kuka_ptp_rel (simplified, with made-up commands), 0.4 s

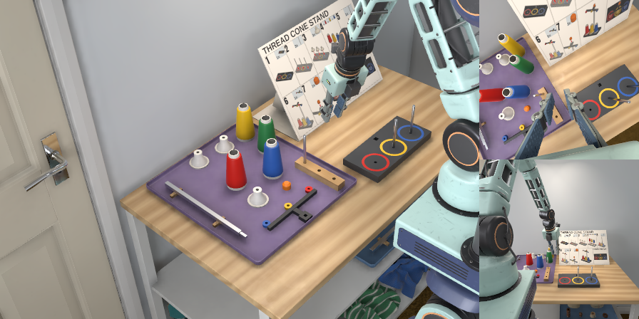R joints 8 28 -11 122 21 12 -18, 502 -149 186, 31 -11 -94, -31 -95 1, 27. Torso joints 438. Base. Camera -394 1028 1287, 56 -52 -65, -72 -69 -7

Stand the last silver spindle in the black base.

PTP_REL {A1 -4.79, A2 3.80, A3 1.76, A4 -4.63, A5 -1.21, A6 0.54, A7 0.81}
